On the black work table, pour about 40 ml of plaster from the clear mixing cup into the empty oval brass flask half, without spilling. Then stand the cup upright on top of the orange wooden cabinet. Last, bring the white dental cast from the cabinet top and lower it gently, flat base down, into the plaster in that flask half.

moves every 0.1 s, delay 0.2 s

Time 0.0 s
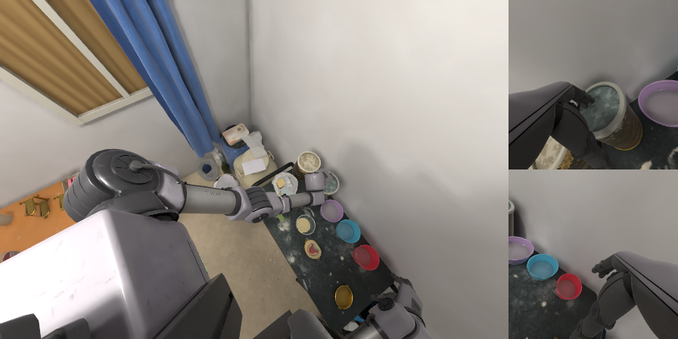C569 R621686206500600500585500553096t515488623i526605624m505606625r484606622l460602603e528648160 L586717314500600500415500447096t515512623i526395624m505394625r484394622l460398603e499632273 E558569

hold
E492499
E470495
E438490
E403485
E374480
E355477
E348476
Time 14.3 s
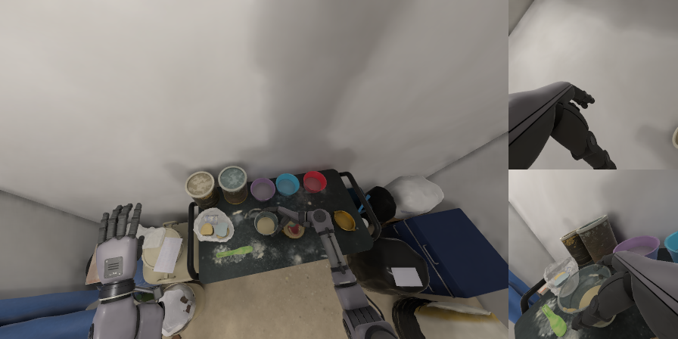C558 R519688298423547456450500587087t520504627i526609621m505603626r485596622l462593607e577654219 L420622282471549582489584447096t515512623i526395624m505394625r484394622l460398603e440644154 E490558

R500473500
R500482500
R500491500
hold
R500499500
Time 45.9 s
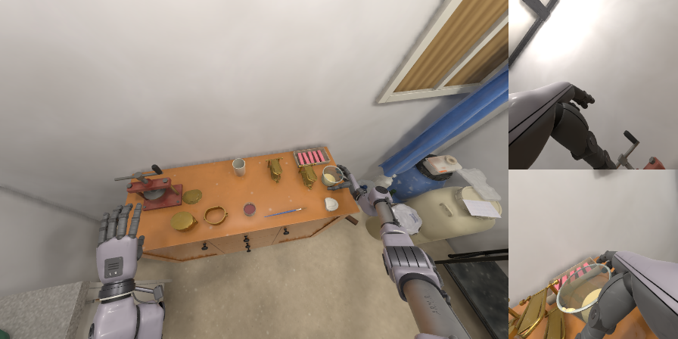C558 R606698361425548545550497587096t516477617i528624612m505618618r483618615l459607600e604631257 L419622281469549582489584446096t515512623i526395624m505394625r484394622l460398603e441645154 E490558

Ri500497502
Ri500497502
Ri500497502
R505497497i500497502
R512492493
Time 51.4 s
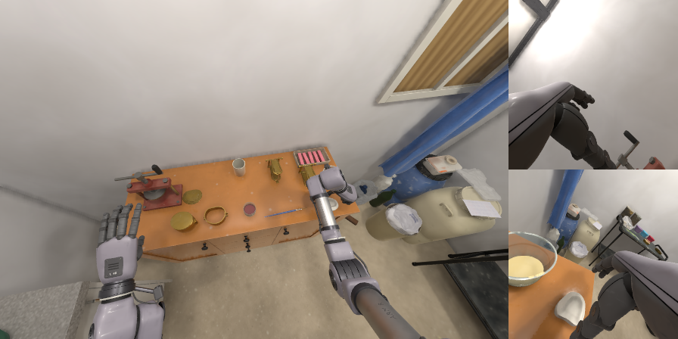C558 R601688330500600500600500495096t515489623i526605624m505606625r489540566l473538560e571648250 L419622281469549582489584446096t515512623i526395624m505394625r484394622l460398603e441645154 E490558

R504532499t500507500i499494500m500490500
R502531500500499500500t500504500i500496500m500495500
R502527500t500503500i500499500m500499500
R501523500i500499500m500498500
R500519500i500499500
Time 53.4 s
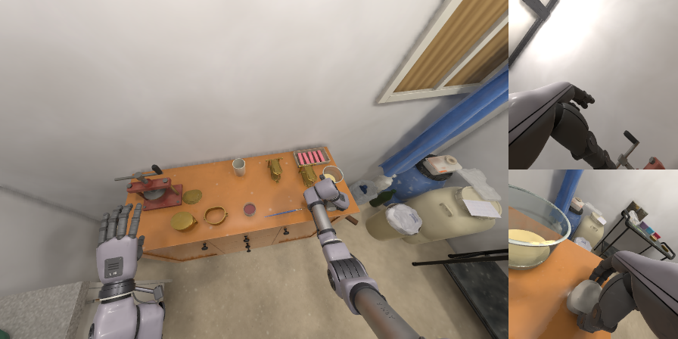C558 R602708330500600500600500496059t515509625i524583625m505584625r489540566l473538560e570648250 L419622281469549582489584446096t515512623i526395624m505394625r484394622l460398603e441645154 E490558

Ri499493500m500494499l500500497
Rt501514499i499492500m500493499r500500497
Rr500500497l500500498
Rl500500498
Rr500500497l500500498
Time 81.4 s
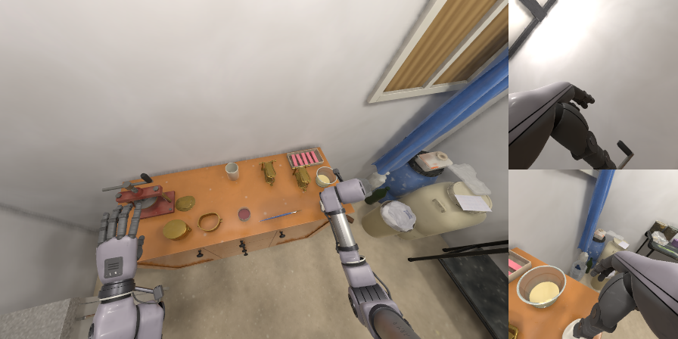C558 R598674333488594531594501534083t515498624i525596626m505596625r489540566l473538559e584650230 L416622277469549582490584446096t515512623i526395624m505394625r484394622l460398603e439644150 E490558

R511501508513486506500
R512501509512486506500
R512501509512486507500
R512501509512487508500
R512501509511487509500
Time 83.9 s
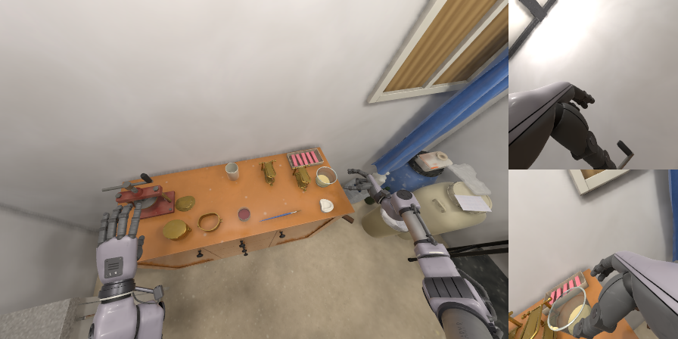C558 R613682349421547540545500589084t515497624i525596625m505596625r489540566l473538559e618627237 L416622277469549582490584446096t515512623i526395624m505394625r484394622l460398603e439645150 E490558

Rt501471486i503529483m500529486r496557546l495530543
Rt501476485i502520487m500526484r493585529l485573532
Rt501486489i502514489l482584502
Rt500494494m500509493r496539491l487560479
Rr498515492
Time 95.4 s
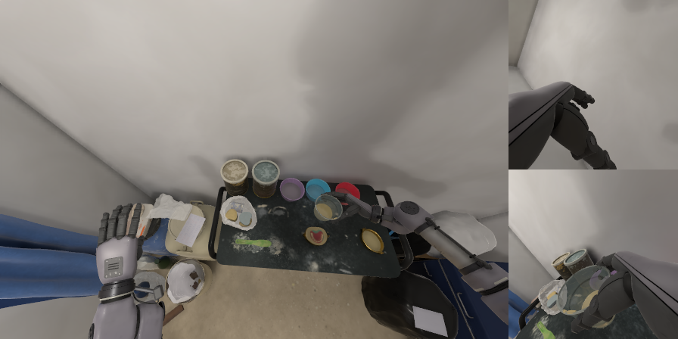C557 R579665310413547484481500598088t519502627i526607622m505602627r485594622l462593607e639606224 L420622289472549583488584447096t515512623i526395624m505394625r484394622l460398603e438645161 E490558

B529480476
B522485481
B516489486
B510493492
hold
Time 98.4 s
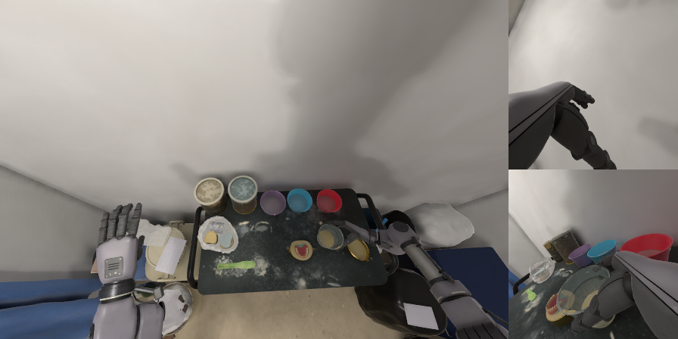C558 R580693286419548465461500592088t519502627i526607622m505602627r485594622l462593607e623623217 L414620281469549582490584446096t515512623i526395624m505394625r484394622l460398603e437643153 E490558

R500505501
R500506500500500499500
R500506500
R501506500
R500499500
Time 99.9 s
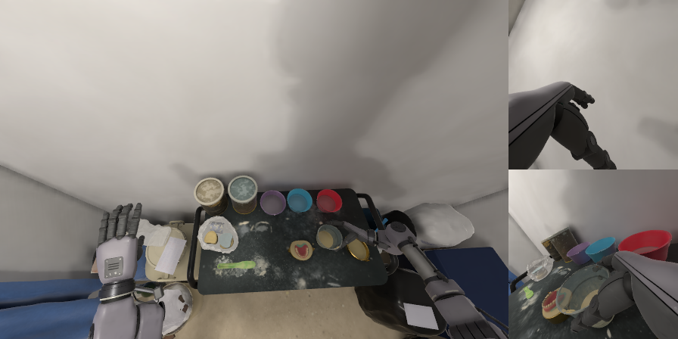C558 R580696286420548465461500592087t520502627i526607622m505602627r485594622l463589609e621625218 L414620281469549582490584446096t515512623i526395624m505394625r484394622l460398603e437643153 E490558

Rl500499500
Ri500501499r500501500
Rt500501500m500501499r500501500l500502500
Rt501500500i500501499m500502499r500502500l500502500
Rt500494498i501506496m500507496r499506500l499505498
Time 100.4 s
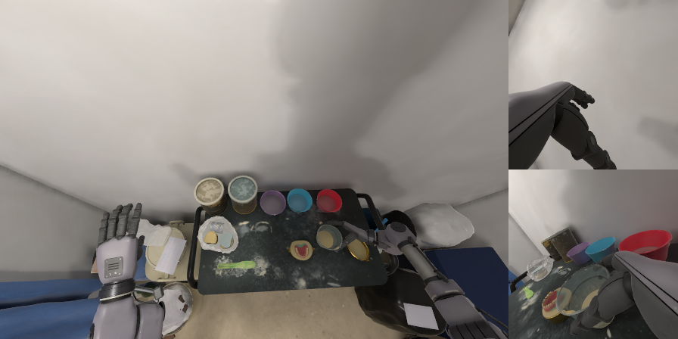C558 R580696286420548465461500592092t519499626i526609621m505604627r485595622l463590609e621625218 L414620281469549582490584446096t515512623i526395624m505394625r484394622l460398603e437643153 E490558

Rt498479491i501512493m500511494r499512498l498509496
Rt496474489i501513492m500512493r499515496l497511494
Rt497482492r498517493l497514492
Rt498493497i500503498r499510495l497513492
Rr499506496
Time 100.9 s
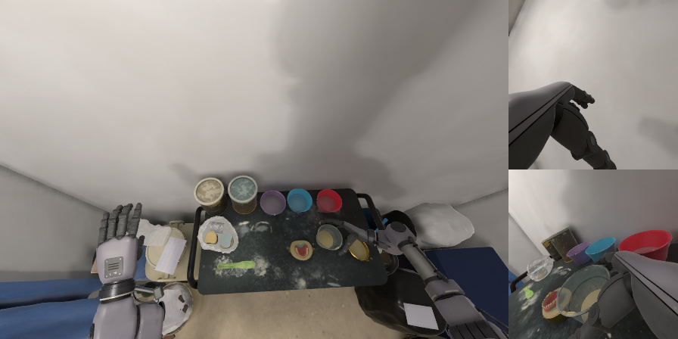C558 R580696286420548465461500592096t516477618i528622613m505617619r483612619l461600604e621625218 L414620281469549582490584446096t515512623i526395624m505394625r484394622l460398603e437643153 E490558

Rt499499500i500499502r500502498
Rt499499500i500498502l499504497
Ri500497503l499503497
Ri500497502
Ri500497502
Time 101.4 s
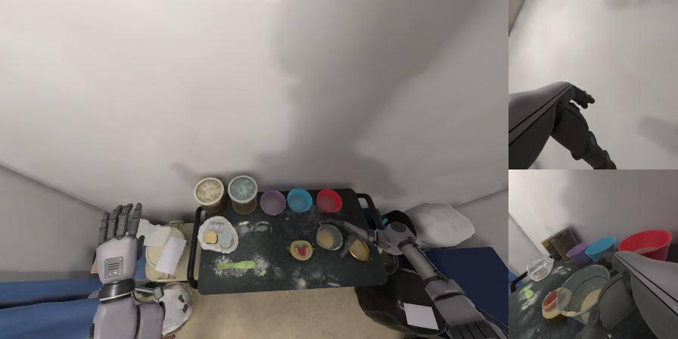C558 R580696286420548465461500592096t515475617i528621615m505618618r483618614l458611597e621625218 L414620281469549582490584446096t515512623i526395624m505394625r484394622l460398603e437643153 E490558

hold
R505498502i500498501
R512494504
R520484508
R527474511
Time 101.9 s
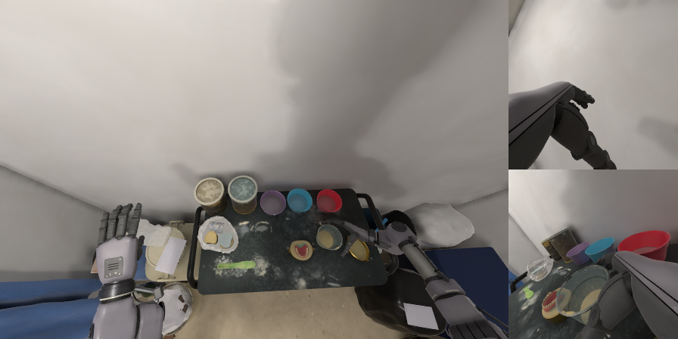C559 R588699283420548465461500592096t515475617i527618617m505618618r483618614l458610598e628629215 L420625277469549582490584446096t515512623i526395624m505394625r484394622l460398603e443648150 E490558

R531465513501498499500
R532460512502496498500
R525464508503492496500
R515475502504488494500
R507484498505485493500
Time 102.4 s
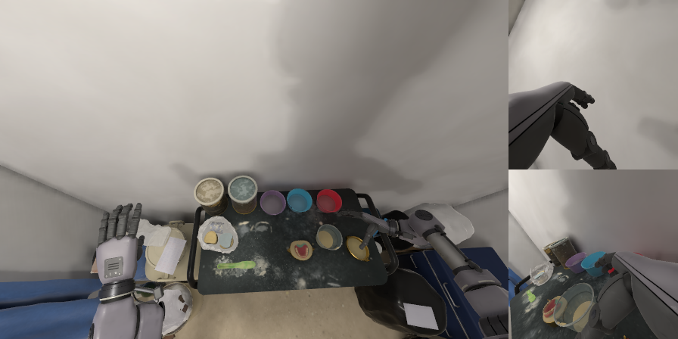C558 R597678293424552462455499589096t515475617i527617617m505618618r483618614l458610598e631610225 L414620281469549582490584446096t515512623i526395624m505394625r484394622l460398603e437643153 E490558

R504488497506484492500
R503490496506483492500
R503491496506483492500
R502492496506484492500
R502494495507484493500
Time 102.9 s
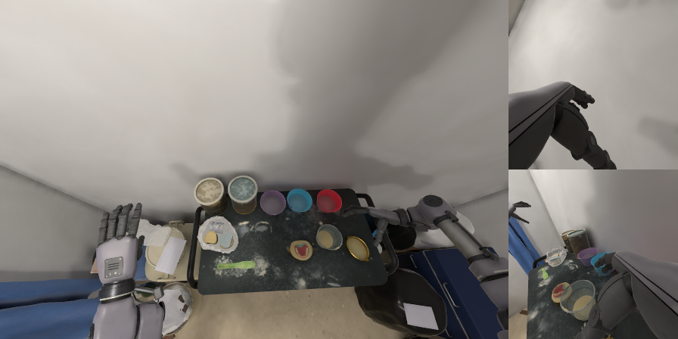C558 R600672291444566450432498573096t515475617i527617617m505618618r483618614l458610598e633605228 L414620281469549582490584446096t515512623i526395624m505394625r484394622l460398603e437643153 E490558

R503496495508483494500
R503498495509483494500
R502499495509484495500
R503499494508484495500
R503499494509484495500
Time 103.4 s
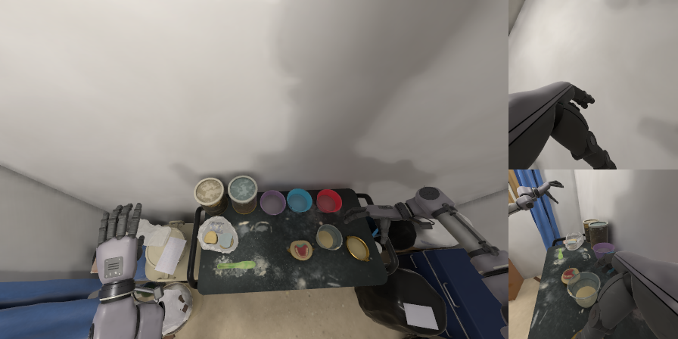C558 R603670288468579448413498550096t515475617i527617617m505618618r483618614l458610597e634603230 L414620281469549582490584446096t515512623i526395624m505394625r484394622l460398603e437643153 E490558

R503499494509483495500
R503499494509484496500
R503499494510484498500
R503499494510484499500
R503500493510484499500
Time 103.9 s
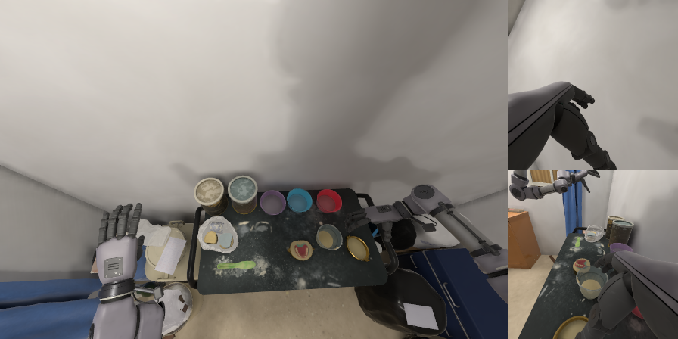C558 R605670285489589455403499522096t515475617i527617617m505618618r483618614l458611597e636599230 L414620281469549582490584446096t515512623i526395624m505394625r484394622l460398603e437643153 E490558

R503500493510484499500
R504500493510484499500
R504502494510484499500
R504504493510484500500l499503497
R504508493510484502500
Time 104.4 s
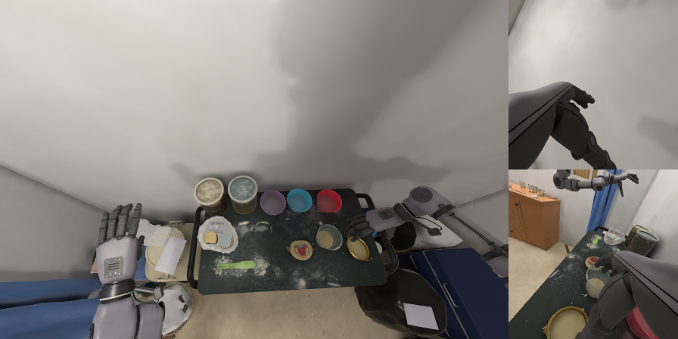C558 R608671283501596471400499492096t515475617i527617617m505618618r483618614l458611597e638592229 L414620281469549582490584446096t515512623i526395624m505394625r484394622l460398603e437643153 E490558

R505512493510484503500l499502498
R505515493510484503500
R505516493510484503500
R504515493509485503500
R504513495508486502500
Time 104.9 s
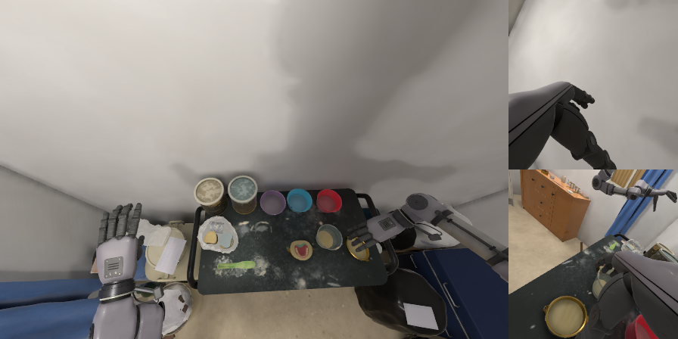C558 R610677280502599489407498464096t515475617i527617617m505618618r483618614l458610597e639590228 L414620281469549582490584446096t515512623i526395624m505394625r484394622l460398603e437643153 E490558

R503511496507488502500
R503508497505492502500
R502504498503496501500
hold
R500500500
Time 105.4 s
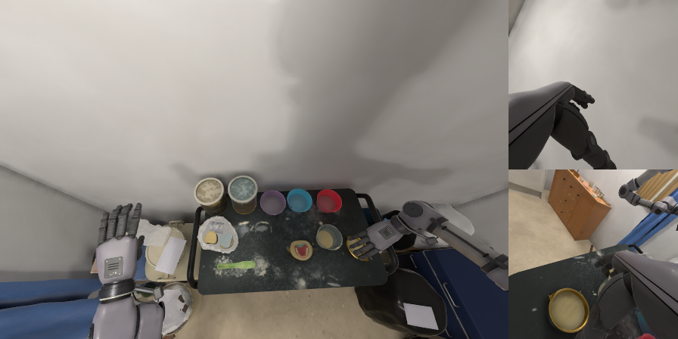C558 R612682278499600500415500448096t515475617i527617617m505618618r483618614l458610597e639592226 L414620281469549582490584446096t515512623i526395624m505394625r484394622l460398603e437643153 E490558

hold
hold
hold
Rl500502499
Rt500502501i500498502r500498501
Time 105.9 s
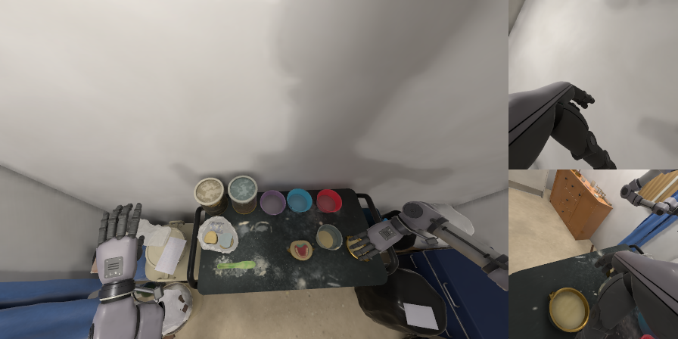C558 R612682278500600501415500448096t515475617i527617617m505618618r483618614l458610597e639592226 L414620281469549582490584446096t515512623i526395624m505394625r484394622l460398603e437643153 E490558

Rt500505503i499494505m500496503r502478504l502492505
Rt500509505i499490507m500492505r506436489l509460510
Rt500511504i499490505m500490506r506427461l514432489
Rt500508503m500492504r504449450l512438459
Ri500497501r501482466
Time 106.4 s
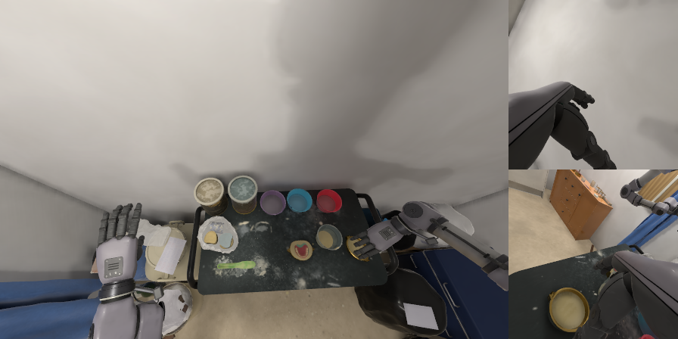C558 R612682278500600501415500448096t515483621i526609623m505611623r488558605l467571606e639592226 L414620281469549582490584446096t515512623i526395624m505394625r484394622l460398603e437643153 E490558

Rm500498501l501492474
Rr500500494
Rr500500495l500500496
hold
hold
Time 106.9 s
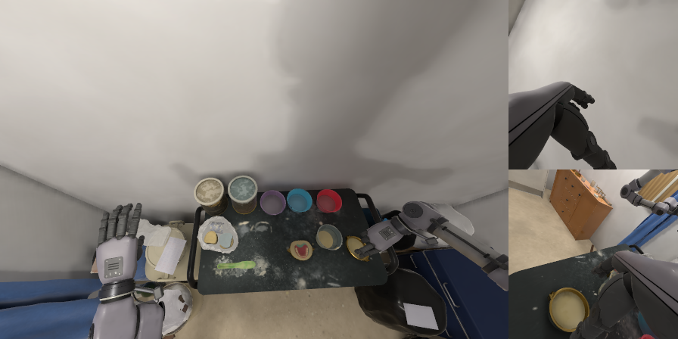C558 R612682278500600501415500448096t515488623i526602625m505607625r489540567l473537562e639592226 L414620281469549582490584446096t515512623i526395624m505394625r484394622l460398603e437643153 E490558

hold
hold
hold
hold
hold
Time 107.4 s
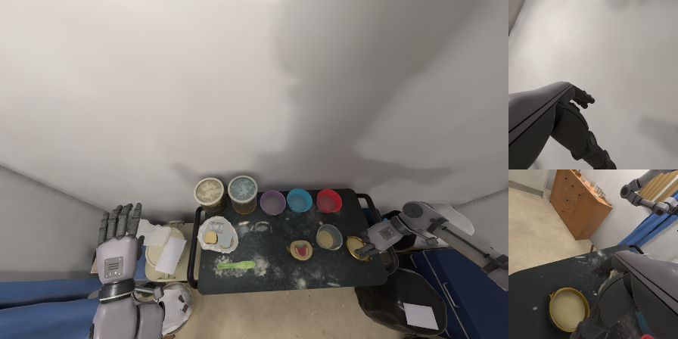C558 R612682278500600501415500448096t515488623i526603625m505606625r489540566l473537560e639592226 L414620281469549582490584446096t515512623i526395624m505394625r484394622l460398603e437643153 E490558

hold
hold
hold
hold
hold
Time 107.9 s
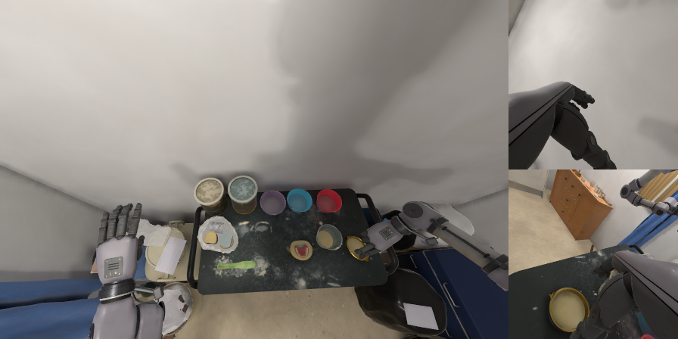C558 R612682278500600501415500448096t515488623i526603625m505607625r489540566l473537560e639592226 L414620281469549582490584446096t515512623i526395624m505394625r484394622l460398603e437643153 E490558

hold
hold
hold
hold
hold
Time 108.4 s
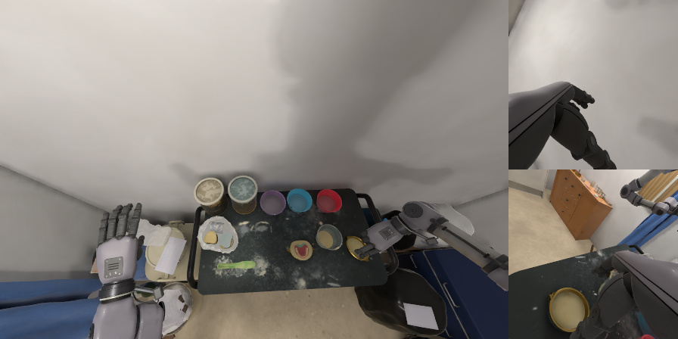C558 R612682278500600501415500448096t515488623i526603625m505607625r489540566l473537560e639592226 L414620281469549582490584446096t515512623i526395624m505394625r484394622l460398603e437643153 E490558

hold
hold
hold
hold
hold
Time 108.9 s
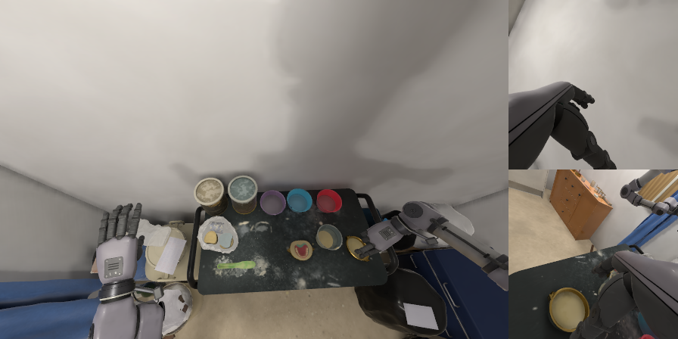C558 R612682278500600501415500448096t515488623i526603625m505606625r489540566l473537560e639592226 L414620281469549582490584446096t515512623i526395624m505394625r484394622l460398603e437643153 E490558

hold
hold
hold
hold
hold
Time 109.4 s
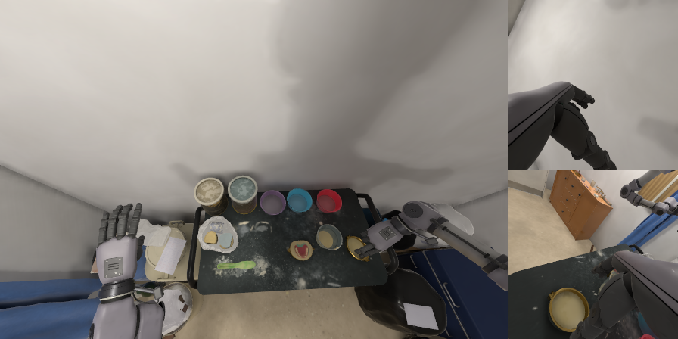C558 R612682278500600501415500448096t515488623i526603625m505606625r489540566l473537560e639592226 L414620281469549582490584446096t515512623i526395624m505394625r484394622l460398603e437643153 E490558

R500508500
R501517499
R500527498500501500500
R501531499500501499500
R500530499499501499500
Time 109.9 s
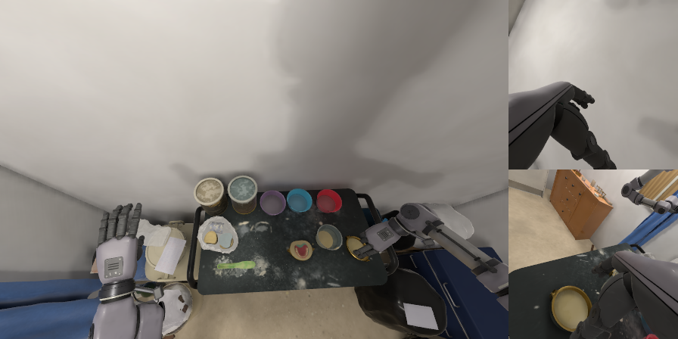C558 R612688278499600500415500448096t515488623i526604625m505606625r489540566l473537560e635602223 L414620281469549582490584446096t515512623i526395624m505394625r484394622l460398603e437643153 E490558

R500526499
R500523500
R500521500
R500518500
R500516500
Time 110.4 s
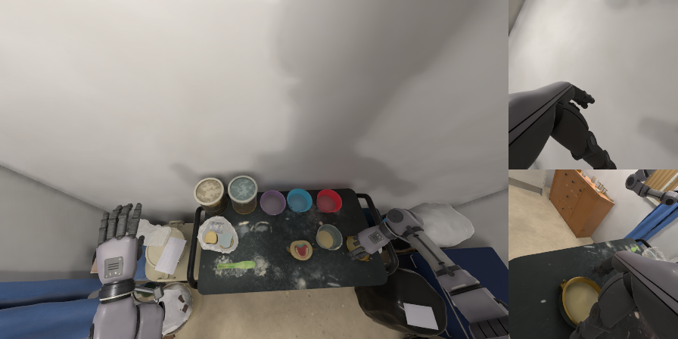C558 R612702277500600499414500449096t515488623i526604625m505606625r489540566l473537560e625620221 L414620281469549582490584446096t515512623i526395624m505394625r484394622l460398603e437643153 E490558

R500510500
hold
hold
hold
hold
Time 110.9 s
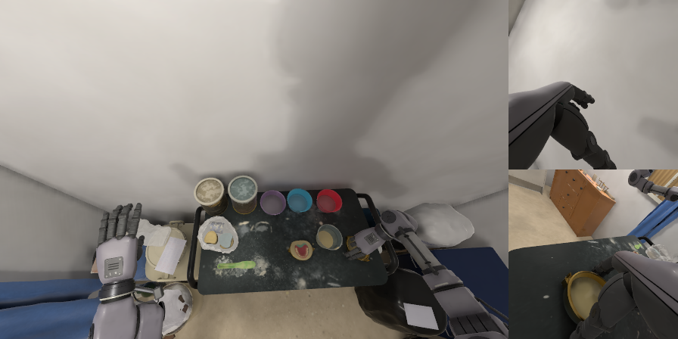C558 R612706277500600500414500449096t515488623i526604625m505606625r489540566l473537560e622624222 L414620281469549582490584446096t515512623i526395624m505394625r484394622l460398603e437643153 E490558

hold
hold
hold
hold
hold
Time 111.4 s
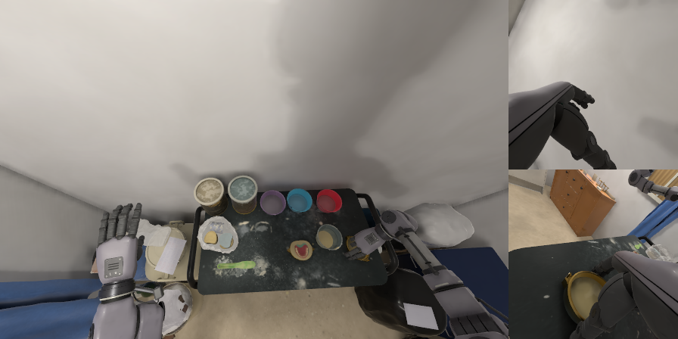C558 R612706277500600500414500449096t515488623i526604625m505606625r489540566l473537560e622624222 L414620281469549582490584446096t515512623i526395624m505394625r484394622l460398603e437643153 E490558

hold
hold
hold
hold
hold
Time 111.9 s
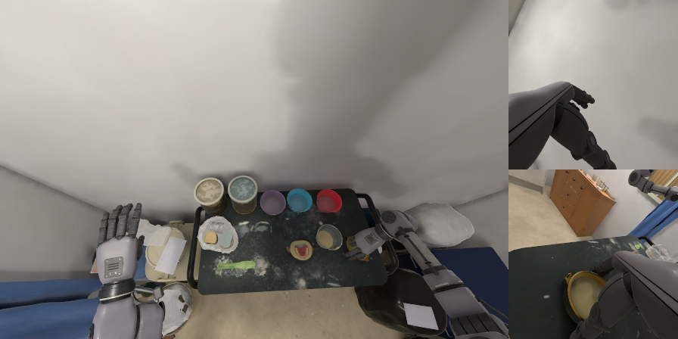C558 R612706277500600500414500449096t515488623i526604625m505606625r489540566l473537560e622624222 L414620281469549582490584446096t515512623i526395624m505394625r484394622l460398603e437643153 E490558

hold
hold
hold
hold
hold
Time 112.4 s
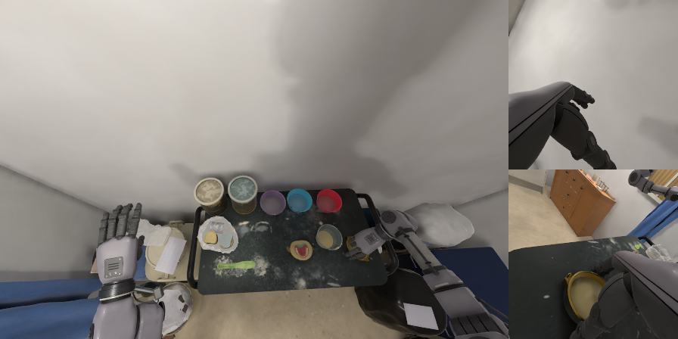C558 R612706277500600500414500449096t515488623i526604625m505606625r489540566l473537560e622624222 L414620281469549582490584446096t515512623i526395624m505394625r484394622l460398603e437643153 E490558

hold
hold
hold
hold
hold
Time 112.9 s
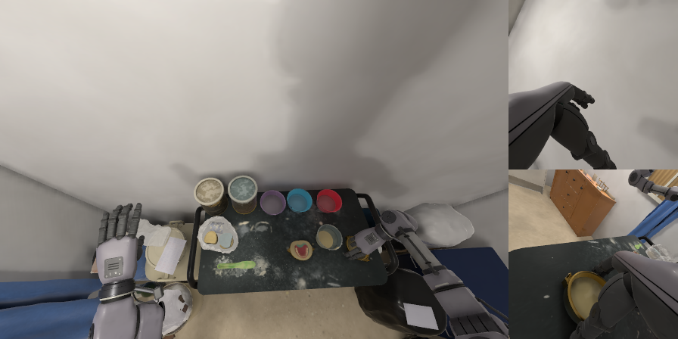C558 R612706277500600500414500449096t515488623i526604625m505606625r489540566l473537560e622624222 L414620281469549582490584446096t515512623i526395624m505394625r484394622l460398603e437643153 E490558

hold
hold
Rt500503501i500499500m500499500
Rt500509501i500496500m500496500
Rt500510501i500496500m500495500
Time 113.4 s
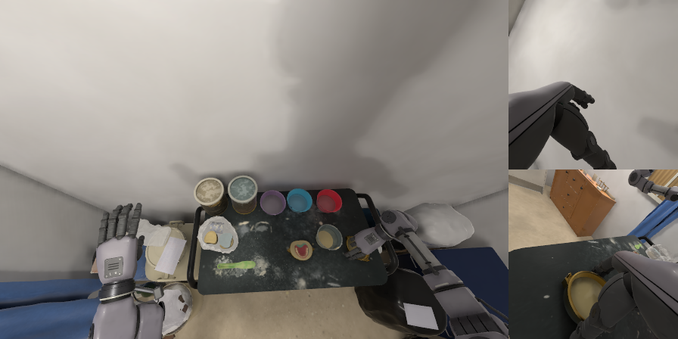C558 R612706277500600500414500449096t515488623i526603625m505606625r489540566l473537560e622624222 L414620281469549582490584446096t515512623i526395624m505394625r484394622l460398603e437643153 E490558

Ri500503499m500495500
Rt500503500m500495500
Rt500501500m500495500
Rm500495500
Rm500495500
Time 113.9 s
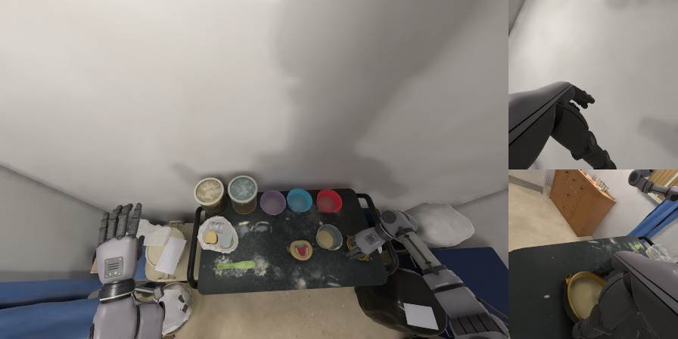C558 R612706277500600500414500449088t515497624i525600626m505599625r489540566l473537560e622624222 L414620281469549582490584446096t515512623i526395624m505394625r484394622l460398603e437643153 E490558

Rt500500501m500495500
Rm500495500
Rm500495500
Ri500503499m500499500
Rt500514501i500497501m500494500r500500499l500501498
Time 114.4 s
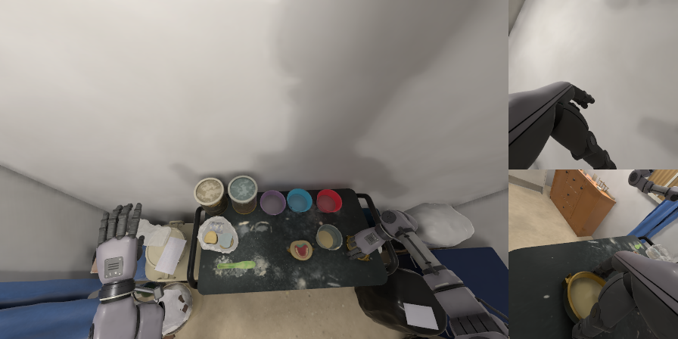C558 R612706277500600500414500449086t515496625i525601626m505592625r489540566l473537560e622624222 L414620281469549582490584446096t515512623i526395624m505394625r484394622l460398603e437643153 E490558

Rt501527501i499491502m500489499r500500497l500500497
Rt501535499i499486503m500484498
Rm500482498r500500497l500500497
Rm500480498r500500497
Rl500500498
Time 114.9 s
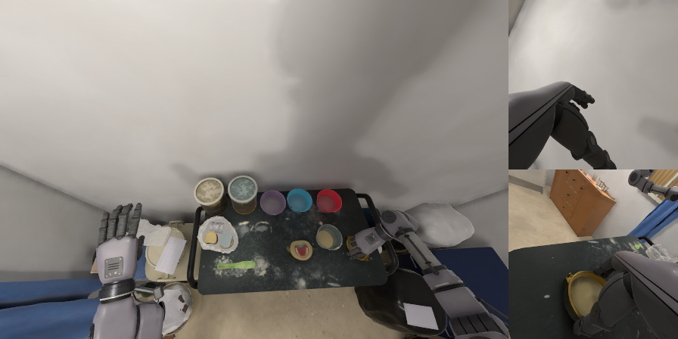C558 R612706277500600500414500449079t515501625i525597627m505593625r489540563l473537557e622624222 L414620281469549582490584446096t515512623i526395624m505394625r484394622l460398603e437643153 E490558

Rr500500497l500500498
Rr500500497l500500498
R500498500
R500495500r500501497l500501498
R500492500
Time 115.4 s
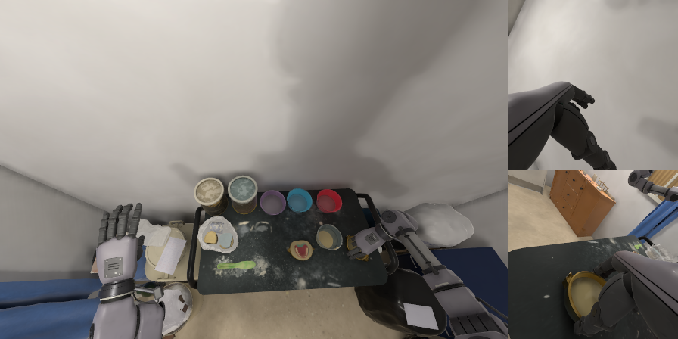C558 R612706277500600499414500449079t515501625i525597627m505592625r489540559l473538554e622624222 L414620281469549582490584446096t515512623i526395624m505394625r484394622l460398603e437643153 E490558

R500490500
R500492500m500481497r500501499l500501499
R500495500
R500497501
R500498501r500501499l500501499
